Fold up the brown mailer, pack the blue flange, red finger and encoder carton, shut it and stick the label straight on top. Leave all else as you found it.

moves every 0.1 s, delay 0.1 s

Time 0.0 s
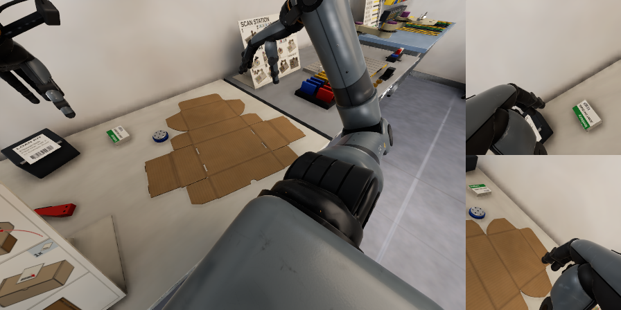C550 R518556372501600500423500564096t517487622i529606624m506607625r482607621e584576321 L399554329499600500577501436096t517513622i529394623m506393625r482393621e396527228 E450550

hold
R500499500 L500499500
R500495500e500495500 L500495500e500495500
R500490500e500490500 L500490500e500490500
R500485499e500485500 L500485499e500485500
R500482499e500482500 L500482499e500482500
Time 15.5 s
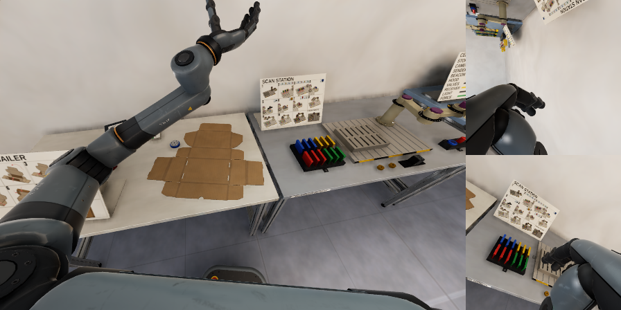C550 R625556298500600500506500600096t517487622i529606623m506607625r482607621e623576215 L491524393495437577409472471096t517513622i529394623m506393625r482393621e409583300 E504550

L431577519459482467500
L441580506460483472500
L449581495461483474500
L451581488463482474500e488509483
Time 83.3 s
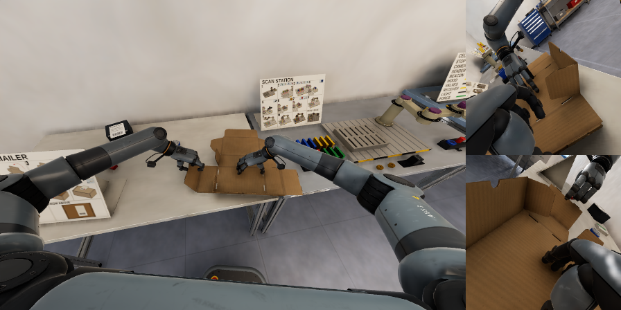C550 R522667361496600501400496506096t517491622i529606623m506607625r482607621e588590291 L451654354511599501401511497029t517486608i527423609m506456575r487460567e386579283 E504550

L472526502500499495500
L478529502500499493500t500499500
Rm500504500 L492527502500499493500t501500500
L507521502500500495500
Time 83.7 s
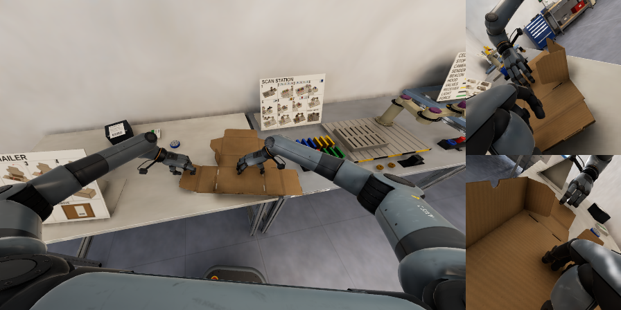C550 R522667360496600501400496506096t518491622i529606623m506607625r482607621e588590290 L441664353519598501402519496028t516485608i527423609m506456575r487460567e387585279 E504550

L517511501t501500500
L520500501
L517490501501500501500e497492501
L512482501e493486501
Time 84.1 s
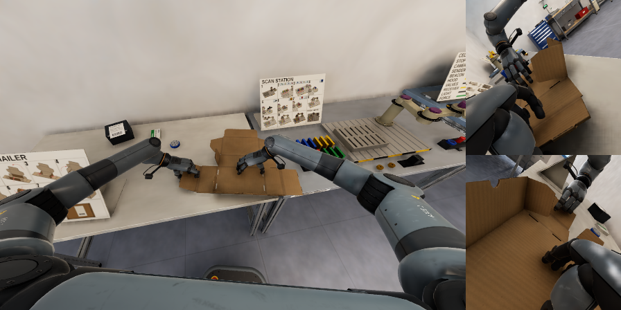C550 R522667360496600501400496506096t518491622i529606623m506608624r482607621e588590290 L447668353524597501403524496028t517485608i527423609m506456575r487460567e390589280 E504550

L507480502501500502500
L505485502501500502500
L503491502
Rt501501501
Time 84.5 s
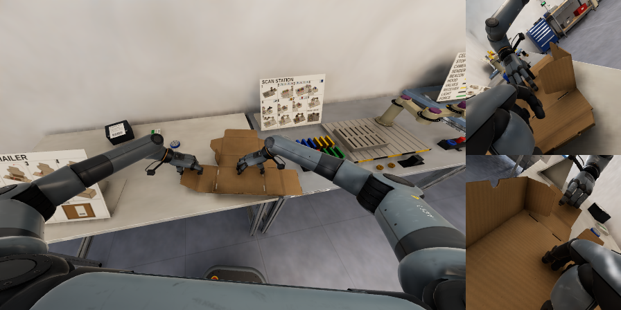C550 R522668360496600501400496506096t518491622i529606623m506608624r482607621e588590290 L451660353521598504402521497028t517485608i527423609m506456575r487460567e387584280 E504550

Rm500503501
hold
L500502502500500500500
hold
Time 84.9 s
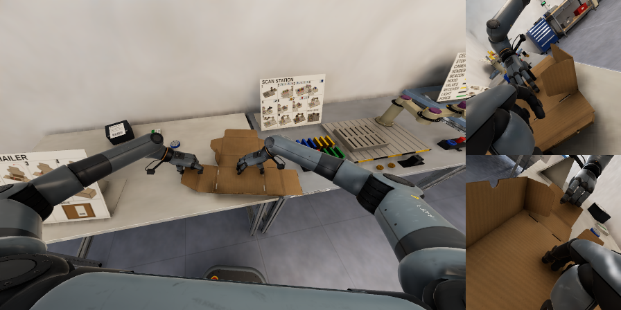C550 R522668360496600501400496506096t518490622i529606623m506607625r482607621e588590290 L452659353521598504402521497028t517485608i527423609m506456575r487460567e387583280 E504550

hold
L499501502t501499499
hold
Rm500504500 Li500503500
Rt501502500 L501501502500500500500i500505500
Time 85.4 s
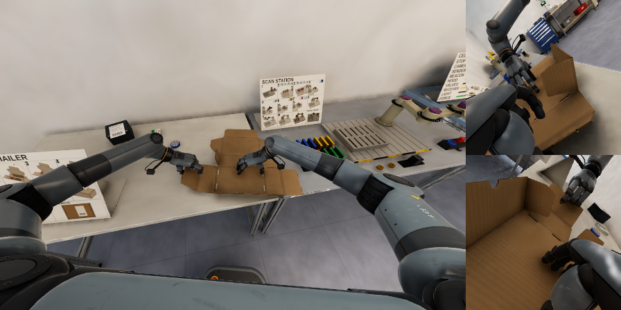C550 R522668360496600501400496506096t518490622i529606623m506607625r482607621e588590290 L451659353521598504402521497027t518484607i527423609m506456575r487460567e386583280 E504550

L502499502501500501500i500505500
L503496502503499502500t500501501i500505500
L504494502504499503500i500505500
Rt501502501 L504494502504500503500i499505500
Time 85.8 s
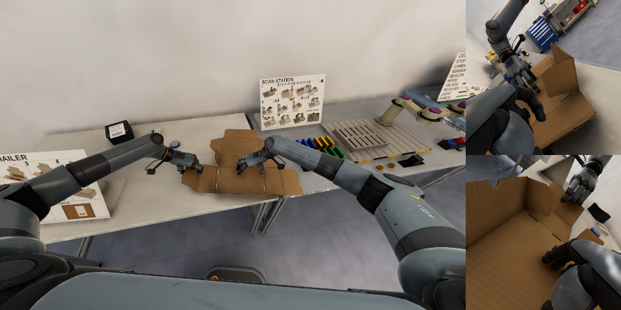C550 R522668360496600501400496506096t518491622i529606623m506608624r482607621e588590290 L452658353519598507402520497025t518484608i526429609m506456575r487460567e385582279 E504550

L504495502504500503500i500505500
L504496502503500503500i500505500
L504496502503500503500i500505500
L504497502503499503500t500501500i500505500
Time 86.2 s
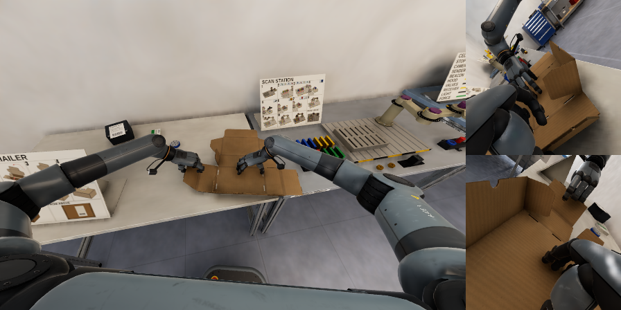C550 R522668360496600501400496506096t517491622i529606623m506607624r482607621e588590290 L454655353515598513401515497022t518485608i526435609m506456575r487460567e384579278 E504550

L504497502503499503500i500505500
L503498502502500503500i500505500
Rm500503501 L501499502502500503500i500505500
L500499502502499503500i500505500
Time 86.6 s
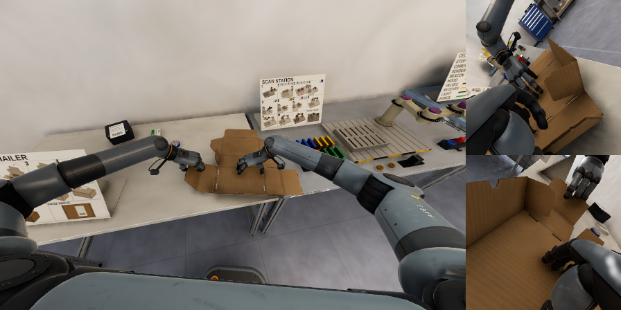C550 R522668360496600501400496506096t517491622i529606623m506607624r482607621e588590290 L456653353510598517401511497020t518486609i525442609m506456575r487460567e383577278 E504550

L500500502501499502500i500505500
L500501502501500502500t500499500i500501499
Rt501502500 L500500502501500502500t500495500i500502498m500500499r500500499
L502498502500499502500t500492499i500504496m500500497r500500497
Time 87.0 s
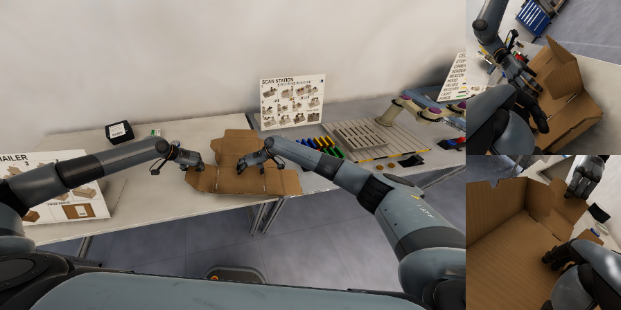C550 R522668360496600501400496506096t517491622i529606623m506607625r482607621e588590290 L456653353507598520400507497018t518486609i524447609m506456575r487460567e382576278 E504550

Rt501501500 L504495502500499503500t500490498i499506496
Rm500503500 L508490502500499505500m500500497r500500497
L512486501500499506500t500492497i499507498m500500497r500500497
L517485501500499506500t500493498i499506499m500500497r500500497
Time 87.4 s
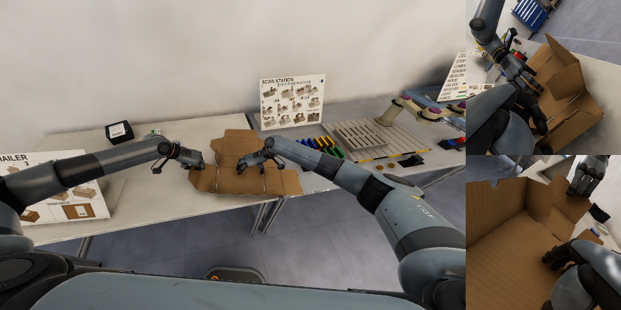C550 R522668360496600501400496506096t517491622i529606623m506607625r482607621e588590290 L457650353501598521400502496006t518477608i524452605m506456572r487460563e382574279 E504550

L519486501500499506500t500494498i499506499m500500497r500500497
L521487502499499507500t501493498i500505498m500500497r500500497
L521489502499498507500t501493498m500500497
L523491502500498507500t501493497i500506496m500500497r500499498
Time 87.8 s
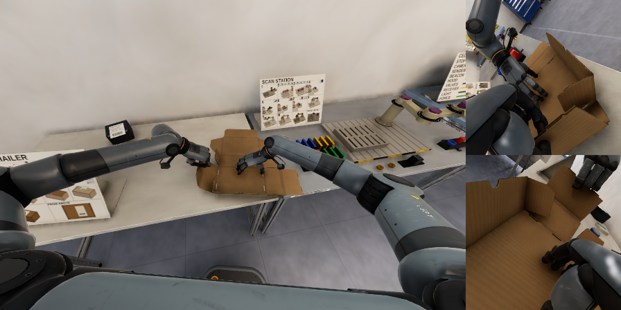C550 R522668360496600501400496506096t517490622i529606623m506607624r482607621e588590290 L465643353492598520400493494000t518471607i524456606m506456568r487460560e385572283 E504550

L523493501499499507500m500500497
L524495501499499506500i500507495m500499498r500499499e515501518
Rm500502501 L524497501499499505500m500499498r500499499
L519498502500500504500
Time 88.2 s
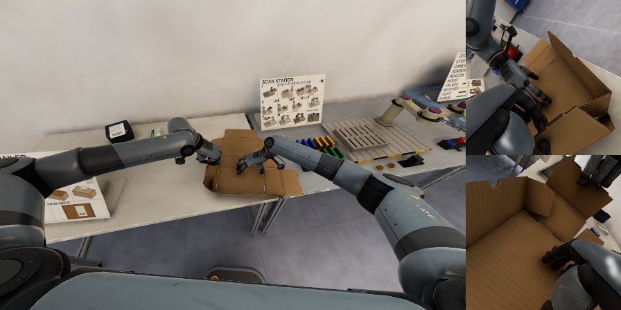C550 R522668360496600501400496506096t517490622i529606623m506607624r482607621e588590290 L475639352481596520402483491000t518470608i524455607m506456564r487458558e391573290 E504550

L512499502500500503500
Rt500501500 L505501502
hold
hold
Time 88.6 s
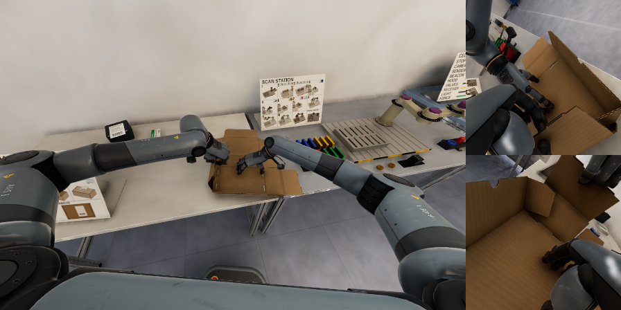C550 R522668360496600501400496506096t517490622i529606623m506607624r482607621e588590290 L480638352476595520403478491000t517470608i524455607m506455563r487458557e395574294 E504550

hold
hold
L497502503499500498500t501495499
L493503503500500496500t501498499i500503498
L487503504500501494500t500501500i500500501
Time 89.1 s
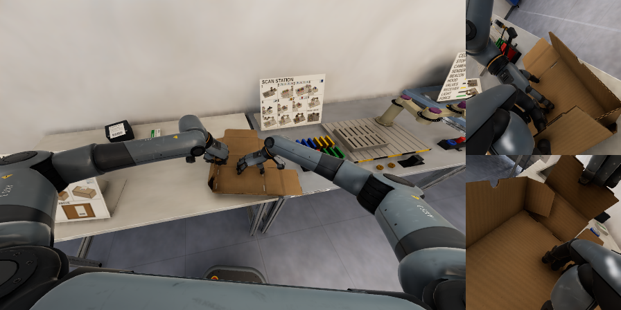C550 R522668360496600501400496506096t517491622i529606623m506608624r482607621e588590290 L480638352478596519403480491000t517470608i524455607m506455563r487458557e394574294 E504550

L483504504500502492500i500499501
Rt501501501m500502502 L482505504500502491500t500502499i500498500
L481506504499502490500t500502499i500498500
L480507504498502490500t500504500i500496501
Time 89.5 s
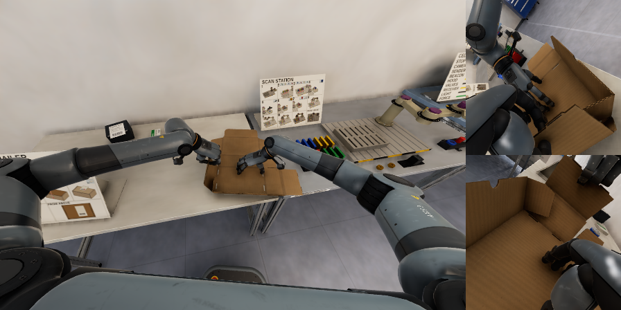C550 R522668360496600501400496506096t517490622i529606623m506607625r482607621e588590290 L473639352490597521401491494001t517472608i524454608m506455563r487458557e389573288 E504550

L480508504497502490500t500509501i502485501m500501505r500501504
Rm500502500 L480509504497502490500t500514500i502480501m500500506r500501505
L480510504497501491500t500517503i502479500m500499507r500501505
L482512503496501491500t500513507i502483500m500500506r500501505
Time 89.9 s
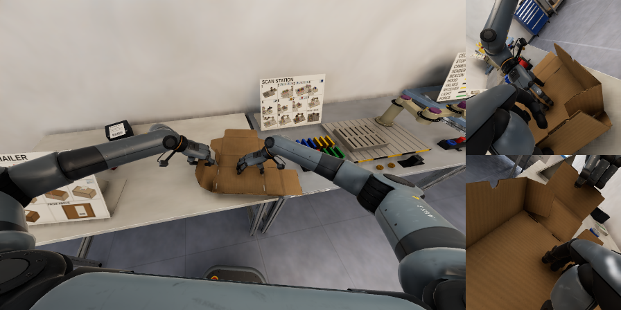C550 R522668360496600501400496506096t517490622i529606623m506607625r482607621e588590290 L465642353505598517400506497021t517484608i525436609m506456568r487459561e384572282 E504550

Rt501502500m500503500 L483513503496501491500t500506506m500501505r500501505
L487510503496501493500t500500504
L491507503497501496500t500497499m500500502
Rt501501500 Lt500496497
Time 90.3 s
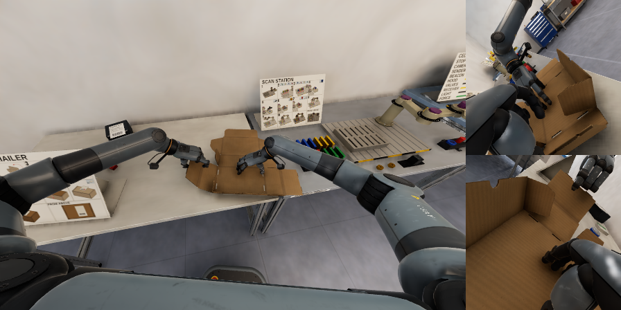C550 R522668360496600501400496506096t517491622i529606623m506607624r482607621e588590290 L459646353517598512402517497036t517492615i527423609m506456574r487460566e383575279 E504550

Lt500496496
Lt500496496
Lt500497496
Lt500498497
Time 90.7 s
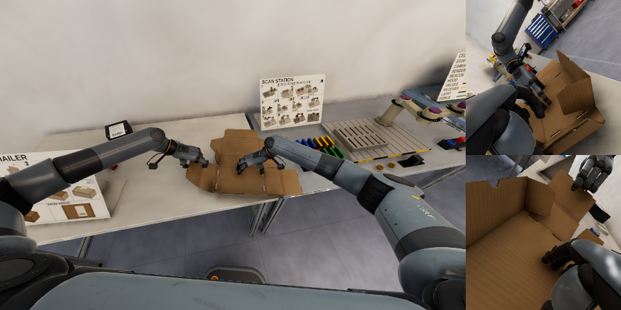C550 R522668360496600501400496506096t517491622i529606623m506608624r482607621e588590290 L458646353518598512402518497030t517486609i527423609m506456575r487460566e383576279 E504550

hold
Rm500501501 L499503503
L498503503
Lt500499500
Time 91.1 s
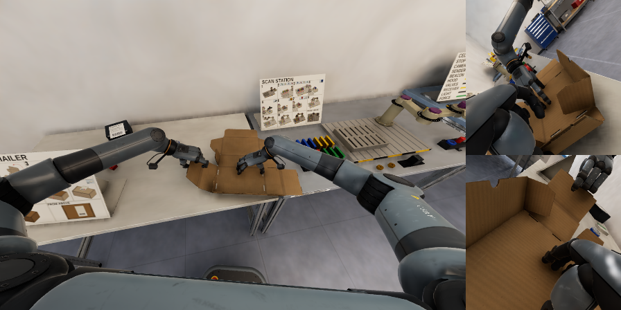C550 R522668360496600501400496506096t517491622i529606623m506608624r482607621e588590290 L458646353517598512402518498029t518485608i527423609m506456575r487460566e383576279 E504550

hold
hold
hold
hold
hold
hold
Rm500501501
hold
hold
hold
hold
hold
hold
hold
hold
Rm500500501
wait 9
R500505498 L497498503
R501495499e504492502 L495493503
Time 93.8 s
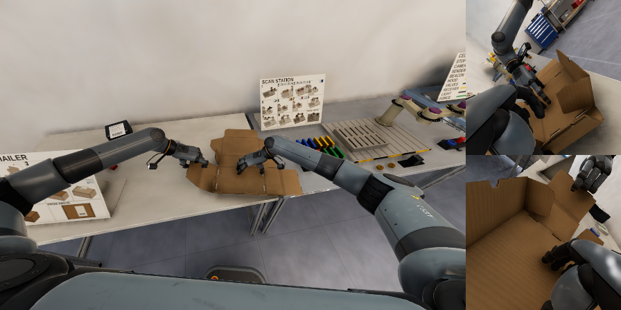C550 R522668360496600501400496506096t517491622i529606623m506607624r482607621e588590290 L458646353517598512402518497028t518485608i527423609m506456575r487460566e383576278 E504550

R502479500499499498500e509485503 L492486502
R503463501t500498500e513481502 L490482500
R503465499t499496500m500500499 L491483498
R502477499 L494488498
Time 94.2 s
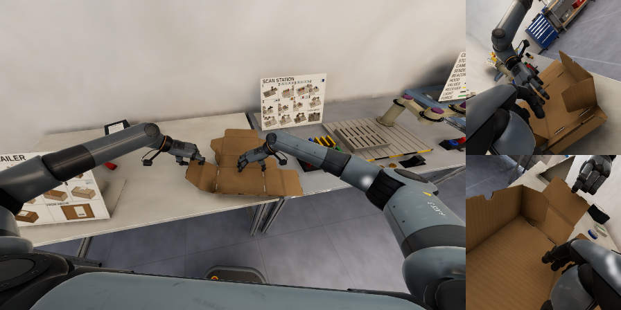C550 R523659359498600500400498505096t518491622i529606623m506607625r482607621e592585289 L455641353517598511402518497028t518485608i527423609m506456575r487460566e381573275 E504550

R501489501
L499500502
hold
hold
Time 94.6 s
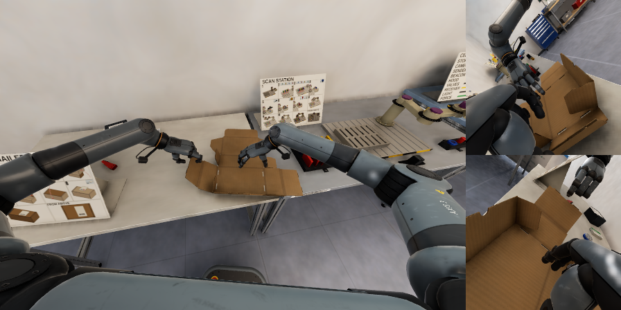C550 R523653359498600500400498505096t517487622i529606623m506607624r482607621e594582290 L453638353517598511402518497028t518485608i527423609m506456575r487460566e380571275 E504550

hold
hold
L500500499
L501499498
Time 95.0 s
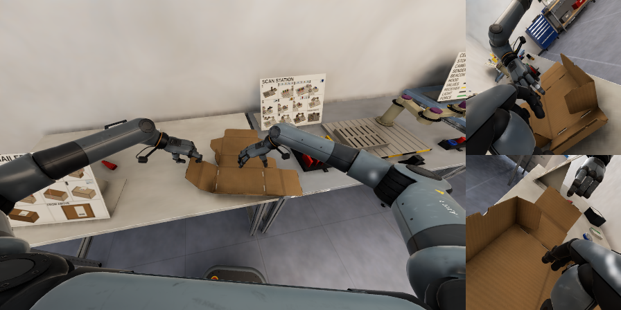C550 R523653360498600500400498505096t517487622i529606623m506607624r482607621e594582290 L453638353517598511402518497028t518485608i527423609m506456575r487460566e380571275 E504550

R499501499 L501499498
hold
R500500499 L500500499
hold
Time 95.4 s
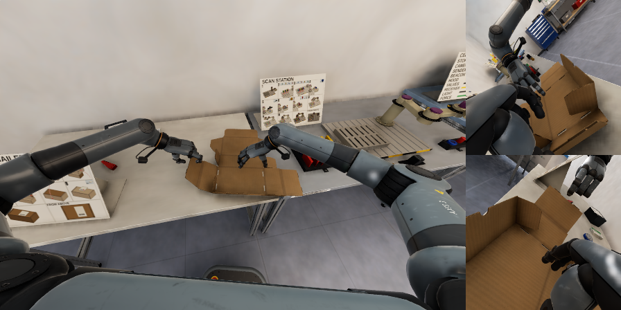C550 R523653359498600500400498505096t517487622i529606623m506607624r482607621e594582290 L453637352517598511402518497028t518485608i527423609m506456575r487460566e380571275 E504550

hold
Lt500501501i500498501m500500501
Lt499508508i501487505m500497510r500500505
Lt499523512i503468505m500476532r500493525
Lt499536507i504459499m500438537r497457546
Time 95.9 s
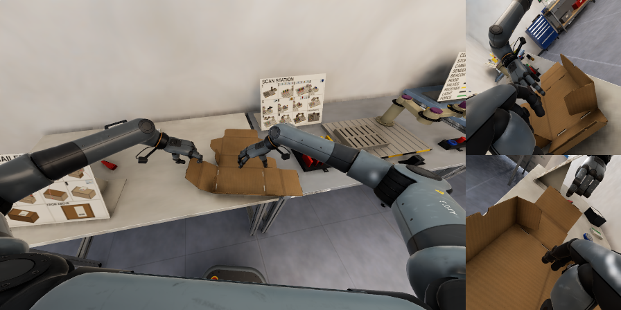C550 R523653359498600500400498505096t517487622i529606623m506607624r482607621e594582290 L453637352517598511402518497039t517490613i527414613m506455582r487460570e380571275 E504550

Lt500542491i504464492m500426521r493420534
Lm500438499r493420508
Li501491495
Lt500510492m500488495r498482491
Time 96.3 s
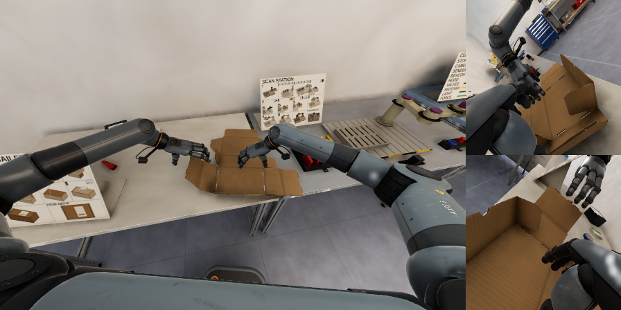C550 R523653359498600500400498505096t517487622i529606623m506607624r482607621e594582290 L453637352517598511402518497096t517531613i532372607m506375611r481379610e380571275 E504550

Lm500497498
Lt500501498
Rm500493501r500499500 Lt500501498
Ri500499500m500467495r502480501
Ri500499501m500444474r504449488
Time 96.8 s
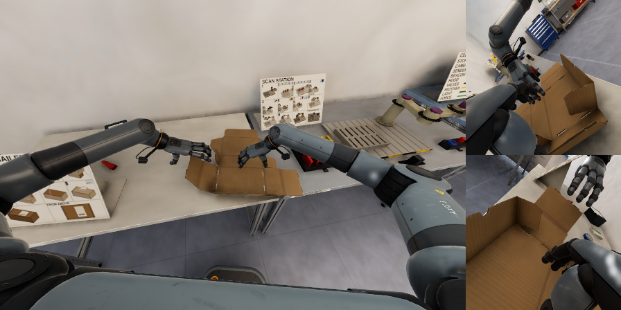C550 R523653359498600500400498505096t517487622i529606623m506606625r482607621e594582290 L453637352518598511402518497096t517537606i532371606m506369608r480370604e380571275 E504550

Rm500449457r505438458
Rm500473462r503459449
Rr500487463
Rm500498493r500498487
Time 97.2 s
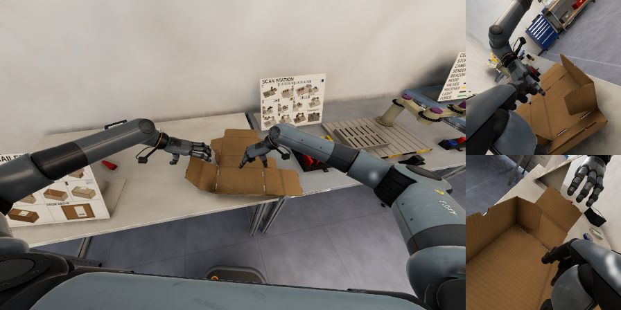C550 R523653359498600500400498505072t517487622i529606624m506545585r487541583e594582290 L453637352517598511402518497096t517537606i532371606m506369608r480370604e380571275 E504550

Rm500500495r500500495
Rm500500496r500500497
R501499500t499509502i499493502 L500499500t500497502i500502503m500503503r500503502
R508494496500505500500t500515502i499488502 L504495500498501501500t500494506i499508507m500508507r501508507
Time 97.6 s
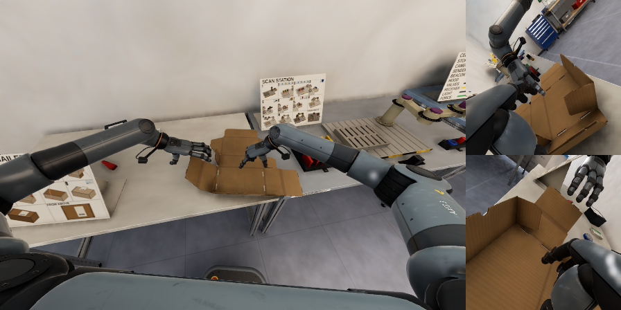C550 R523653359498600500400498505070t517488622i529605624m506544576r487540567e594582290 L453637352517598511402518497096t517536606i532370606m506369608r480370604e380571275 E504550

R516487492500512501500t500516498i499486500 L509490500497502503500t500488510i499511510m500512510r501511510e503494508
R528479486501521501500t500512493i499490497 L517484501495502504500t500489507i499512509m500512509r501511509e507493515
R536473480501529501500t500511487i499491491 L524481501494503506500t500488506i499513508m500513508r501513508
R536477472501531502500t500510487i499489485 L533485501495503506500i498514508m500513507r501513507
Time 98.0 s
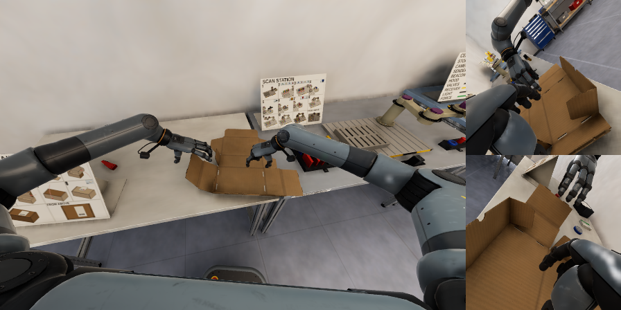C550 R530647356498600501403498523045t517506621i527589624m506544575r487540567e604578282 L457634352514599506401514499096t517526615i531381616m506381618r481380614e382569278 E504550

R532484467501531502500t500504499i500494497r500500499 L540494500496503505500i499511506m500512505r501512505
R527493463500531502500t500509499i499490498m500500497r500500498 L547504500498502503500t500497501i499511504m500512502r501511503
R523499460501530501500t500501497i500498495m500500499r500501500 L552510500500502502500t500496502i499510502m500510501
R520503458501529501500t500503499i500497498r500500499 L552514499501502502500t500494503m500505500r501505500e528511525
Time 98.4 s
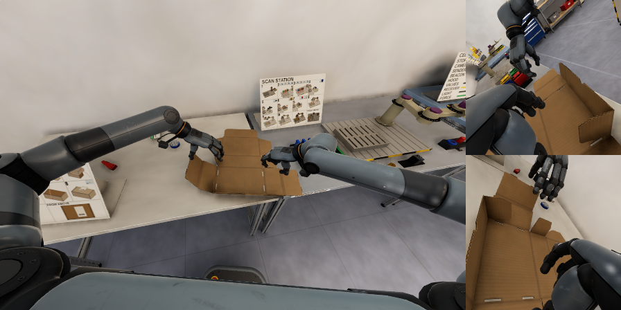C550 R544640342497600503424496565029t517515613i527578616m506544574r487540566e620569261 L474631352507600499400507502096t517517619i529396624m506397624r482396621e390572289 E504550

R518505459501528501500t501509497i500492497m500500498r500500498 L548516498501501502500t500490504m500503500r500504500
R513510460500525501500t500497499i500502499m500500501r500500501 L538521497t500489503
R507513461500523500500t500502498i500498497m500500499r500501500 L526526497500500501500t500494501i500505500m500503500
R502517463501520499500t500494499i501506498m500500502r500500502 L513530496t500497500i500501500m500501500
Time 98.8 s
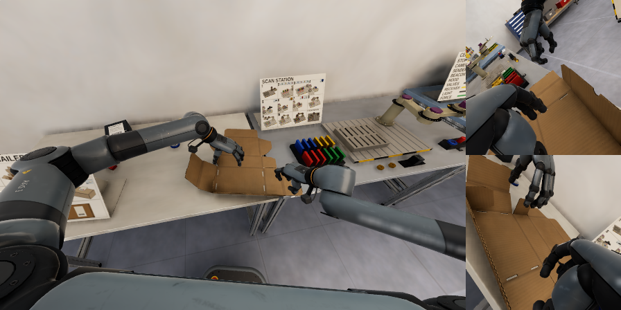C550 R551642324497600505456494590020t518522609i526571611m506544573r487540565e625569241 L494638352504600500400504504088t517508623i528403625m506403624r483402621e402577298 E504550

R499519465501518499500 L505532495501500500500t500495501i500502500m500501500
R498519467500516500500t500496499e494521476 L502533492t499499500i500497500m500499500
R498516472500513500500e494517480 L502531489i500498500
R499513482500509500500 L501526483
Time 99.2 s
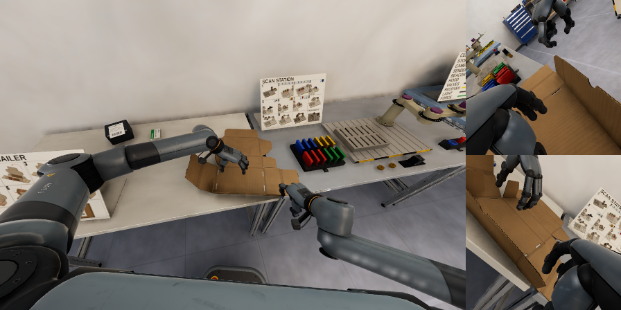C550 R551649309499600507482493598028t518516608i527577609m506544575r487540567e624577228 L498652349503600500400503504081t517502624i528405625m506404624r483402621e406583298 E504550

R500509492 L500521478
R500505498499501499500 L499515480
R499503500 L499509486
R500501501500500500500 L499505493
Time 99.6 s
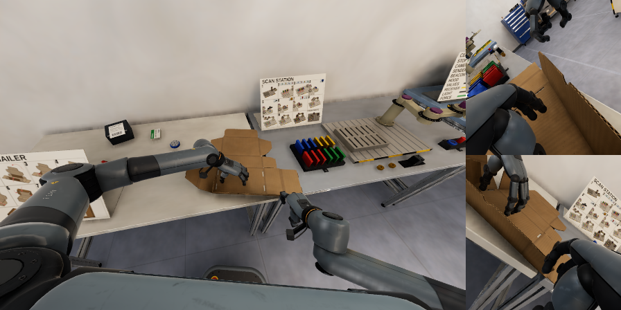C550 R551653304500600507491493599029t518516608i527577609m506544575r487540567e622582224 L498661341503600500400503504084t516504624i528403625m506403624r483402621e404588295 E504550

R500500500
hold
hold
R500500500
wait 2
L500499500
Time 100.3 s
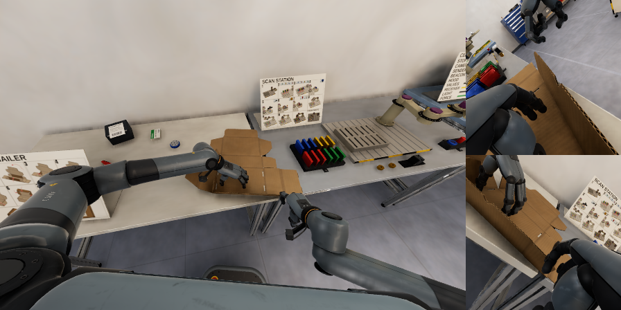C550 R551654304500600507491493599029t518516608i527577609m506544575r487540567e622582224 L498662339503600500400503504084t516504624i528403625m506403624r483402621e404588294 E504550

hold
hold
hold
R500502500 L500503499
R500504501 L500507498
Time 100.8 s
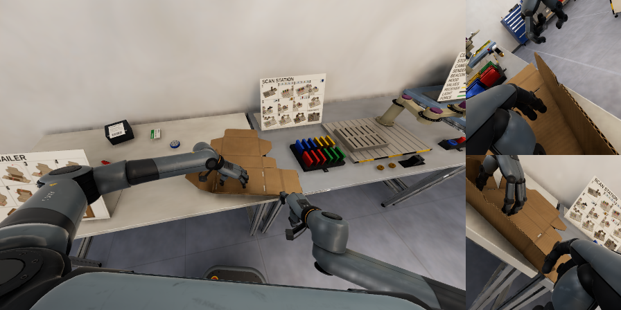C550 R551654304500600507491493599029t518516608i527577609m506544575r487540567e622582224 L498662339503600500400503504084t516504624i528403625m506403624r483402621e404588294 E504550

R500508503 L501512497
R500512505 L501515497
R500516507 L501512497
R500518509 L500506498500500501500
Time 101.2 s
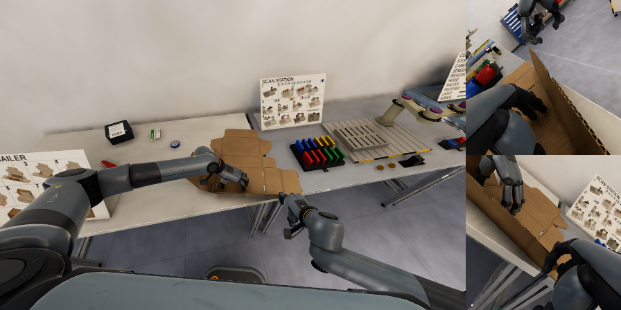C550 R551658306500600506491494599029t518516608i527577609m506544575r487540567e621585224 L499667338503600500400503504085t516505623i528403625m506403624r483402621e405590294 E504550

R500515509
R500511507 L499505499t502498500
R500506504
L499504499499500499500
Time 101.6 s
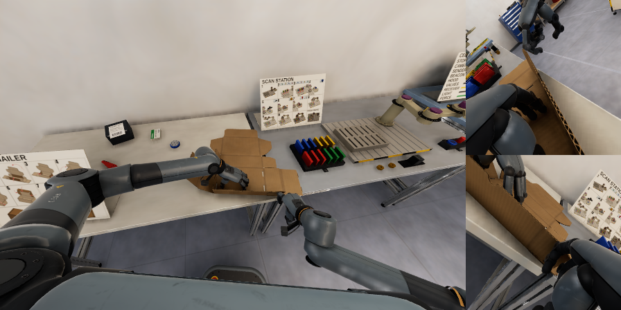C550 R551664309500600507491493599029t518516608i527577609m506544575r487540567e619590226 L499668338502600501400502504085t516505623i528403625m506403624r483402621e405591294 E504550

Lt502497501e500498501
hold
Lt502496501
hold
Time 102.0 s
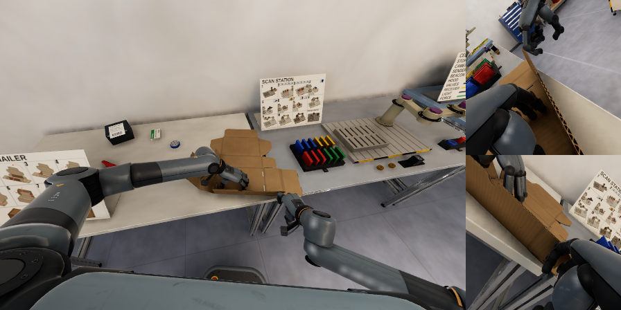C550 R551664309500600507491493599029t518516608i527577609m506544575r487540567e618591226 L499668338502600500400502505085t516505623i528403625m506403624r483402621e405590295 E504550

Lt503496501
R500500501
Lt503496501
Lt503495501
R500500501
hold
Lm500500501
R500500502 L499505499
R500499504 L499507499t503495502
R500498508 L499509499t503494501
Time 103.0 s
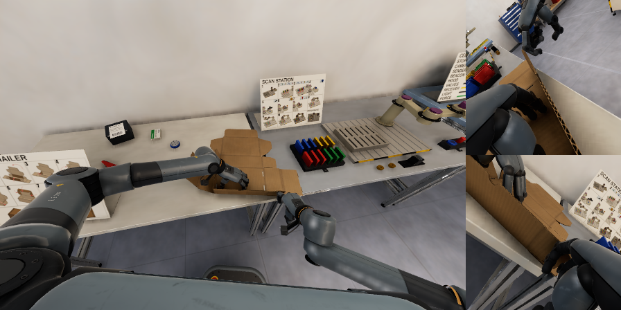C550 R551664310500600507491493599029t518516608i527577609m506544575r487540567e619591226 L499668339502600500400502505085t516504623i528403625m506403625r483402621e405590295 E504550

R501498513 L499511499499500498500
R501497519 L499513499t502496501
R501496525e500502518 Lt500493501i500503500m500501499
R499495529e499503521 Lt500489502i500505501m500502500
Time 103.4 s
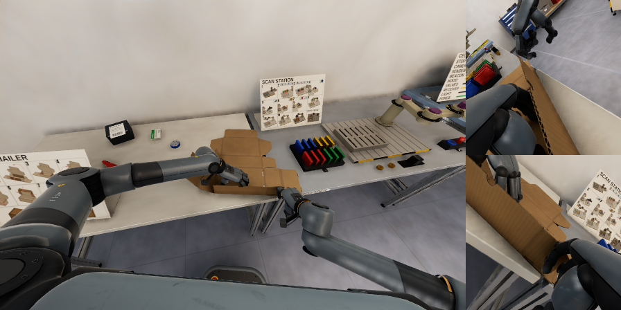C550 R552663316500600507491493599029t518516608i527577609m506544575r487540567e618592230 L499668339502600501400502505086t517507623i528403625m506404625r483402621e406590295 E504550

R498496530e497505521 Lt500490502i500503501m500501500
R494497528 Lt500492501
R488497525500500498500 Lt500493501i500499499m500500501
R481496519500500495500
